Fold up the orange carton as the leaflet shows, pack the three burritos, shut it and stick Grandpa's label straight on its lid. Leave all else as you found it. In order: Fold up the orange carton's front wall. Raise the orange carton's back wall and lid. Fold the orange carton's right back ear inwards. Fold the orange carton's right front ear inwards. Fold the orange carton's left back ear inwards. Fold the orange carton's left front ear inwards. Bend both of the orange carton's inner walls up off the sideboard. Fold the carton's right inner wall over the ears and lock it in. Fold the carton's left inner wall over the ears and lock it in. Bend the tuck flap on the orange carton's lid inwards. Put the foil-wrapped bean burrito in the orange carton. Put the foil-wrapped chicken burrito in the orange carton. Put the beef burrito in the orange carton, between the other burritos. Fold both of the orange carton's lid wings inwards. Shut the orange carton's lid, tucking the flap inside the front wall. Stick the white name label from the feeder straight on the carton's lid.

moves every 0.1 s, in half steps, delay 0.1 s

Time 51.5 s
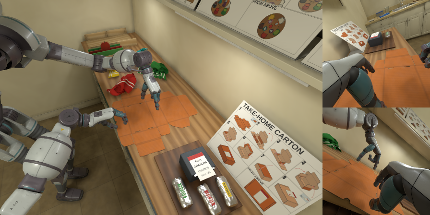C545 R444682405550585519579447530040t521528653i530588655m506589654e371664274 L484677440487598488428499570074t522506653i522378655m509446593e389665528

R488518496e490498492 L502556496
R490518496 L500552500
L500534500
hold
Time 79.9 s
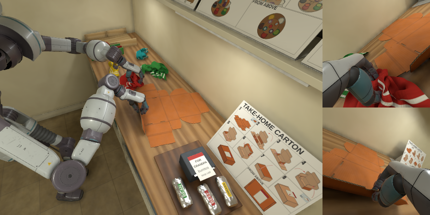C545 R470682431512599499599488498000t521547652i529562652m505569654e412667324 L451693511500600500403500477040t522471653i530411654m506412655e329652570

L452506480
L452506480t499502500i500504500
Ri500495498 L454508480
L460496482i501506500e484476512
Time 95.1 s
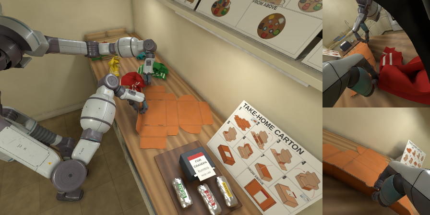C545 R469683432513599500599487498000t522548652i529565653m506567652e412667325 L475693513500600497499503600000t523436646i530427655m506437651e371652554

hold
R500500500 L498500500t502490496
L498506504504500500500
L496510510506502500500
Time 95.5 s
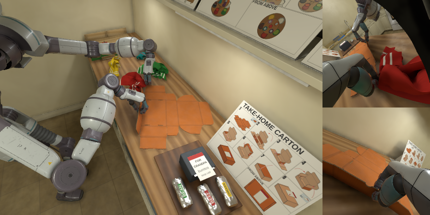C545 R470682432513599500599487498000t522548652i529565653m506567652e412667325 L475692513500600498499502600000t522436646i529427655m506438651e371651555

L498504512t499515507i501505500m500498504
L498504508t499513507i501507500m500499504
Rt498523490m501493497 Li501508499m500500503
Lt499505503i500510498m500503500
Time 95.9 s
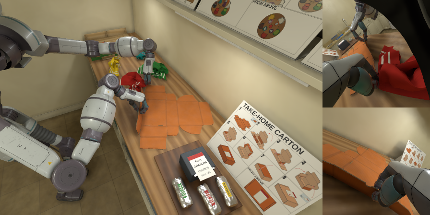C545 R470682432513599500599487498000t522548652i529565653m506567652e412667325 L475692515501600500500500600000t522441650i530427656m506437654e370651555

L500500500t500498501i500509499
hold
Lt501492497i499508497m501503498
Lt502479492i498516494m501507497
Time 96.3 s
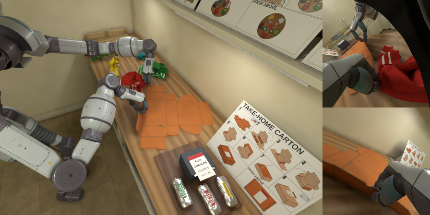C545 R470682432513599500599487498000t521548652i529565653m506567653e412667325 L475692515500600500500500600000t521448654i531434656m505439655e370651555

Lt503469486i498522490m501511495
Lt504468486i499523490m501511495
L500500512t504469486
L500496530m501509495
L498494540498498500500
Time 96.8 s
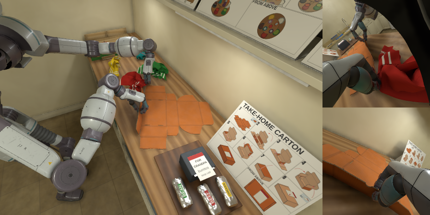C545 R470682432513599500599487498000t521548652i529565653m506567653e412667325 L475693516500600500500500600000t521446653i530435655m507441654e370651555

L494492536
L490492532
L490490530
L494494524
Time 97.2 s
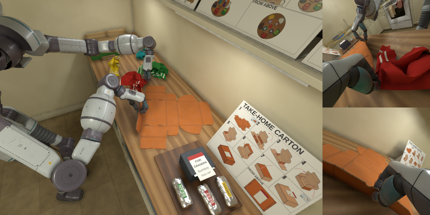C545 R470682432513599500599487498000t521548652i529565653m506567653e412667325 L474691523501600499499501600000t520445653i529435655m506441654e368649557

R500500500
hold
Ri501486494m500494498
hold
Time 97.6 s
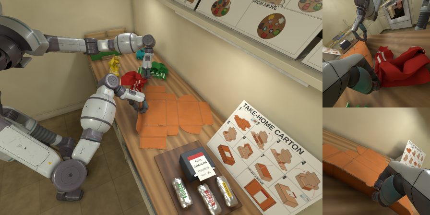C545 R470682432513599500599487498000t521548652i529565653m506567653e412667325 L473690526501600499499501600000t520445653i529435655m506441654e368648558

hold
L506504490t504475489i500518492m501505496
L516508476t503494496i501503498m500492501
L512512466t501514499i501488500m499481500
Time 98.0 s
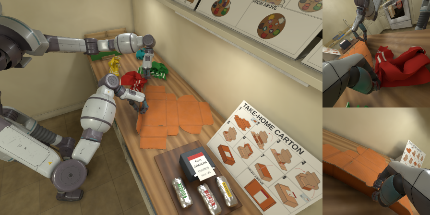C545 R470682432513599500599487498000t521548652i531565653m506567653e412667325 L473690526500600499499501600000t520445653i529435655m506441654e368648558

L494510464t501518500i500485500m500484501
L472508470t500519501i500484501m500485500
L458504476t500511501i500492499
L452502480i500498499
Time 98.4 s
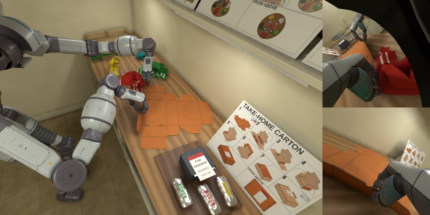C545 R470683432513599500599487498000t521548652i531565653m506567653e412667325 L473692519500600500499500600018t521460653i530421655m505423655e368651557

L452502478
L452502478e460496522
L454502478e462492522
L452500478
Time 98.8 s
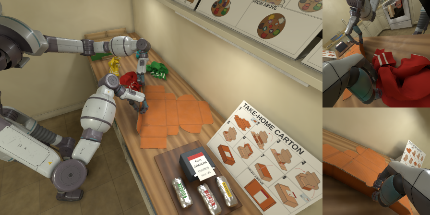C545 R470682432513599500599487498000t521548652i531565653m506567653e412667325 L463693514501600500499500600026t521465653i530419654m506419654e359651561

L452500478
L452500478
L454500478
L464500484
